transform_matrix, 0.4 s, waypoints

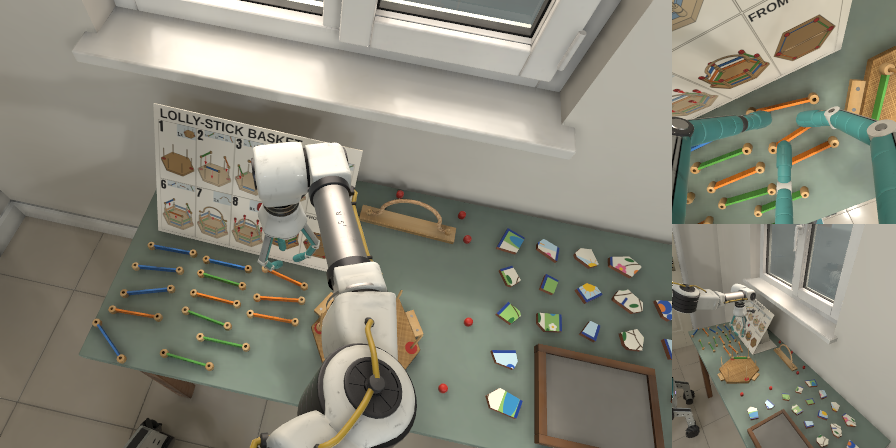R 631 -134 113, -1 -1 -100, -73 -68 2, 27, tips 0 -20 199, 17 10 199, -17 10 199. Base. Camera 287 -320 972, 46 12 -88, 36 -93 6
matrix: 0.683 -0.731 -0.014 0.631 -0.731 -0.682 -0.013 -0.134 0.000 0.019 -1.000 0.113; gripper: 0.027; thumb: 0.000 -0.020 0.199; index: 0.017 0.010 0.199; middle: -0.017 0.010 0.199
base: 0.000 0.000 0.000

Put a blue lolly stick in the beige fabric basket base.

matrix: 0.340 -0.940 -0.003 0.609 -0.940 -0.340 -0.003 -0.031 0.002 0.004 -1.000 0.106; index: 0.018 0.011 0.199
